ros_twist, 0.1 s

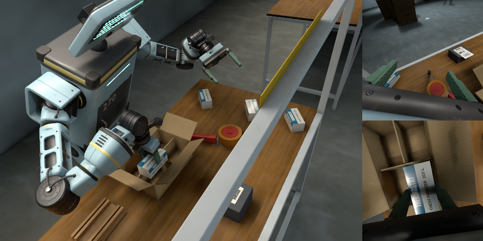R 367 -200 166, 3 17 -98, 98 -17 0, 55. L 542 206 322, 78 -46 -42, -61 -71 -35, 110. Base. Camera 835 -802 967, -36 67 -65, 91 39 -10

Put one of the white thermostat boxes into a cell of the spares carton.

right_twist: {linear: {x: 0.002, y: 0.018, z: -0.106}, angular: {x: 0.00, y: 0.00, z: 0.00}}
right_gripper: {position: 0.051}
left_twist: {linear: {x: 0.000, y: 0.000, z: 0.000}, angular: {x: 0.00, y: 0.00, z: 0.00}}
left_gripper: {position: 0.110}
cmd_vel: {linear: {x: 0.000, y: 0.000}, angular: {z: 0.00}}
